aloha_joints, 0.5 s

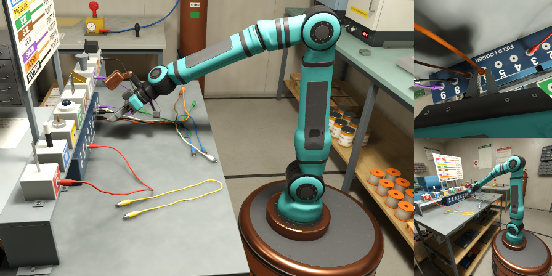R joints 12 1 117 60 19 -59, 787 -87 881, 80 12 -59, -2 99 16, 13. Base. Camera 594 1147 1521, -10 -86 -51, -99 10 4
[0.203, 0.011, 2.049, 1.040, 0.327, -1.025, 0.12, 0.000, 0.000, 0.000]

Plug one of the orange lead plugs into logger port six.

[0.194, 0.073, 2.016, 1.135, 0.308, -1.108, 0.00, 0.000, 0.000, 0.000]
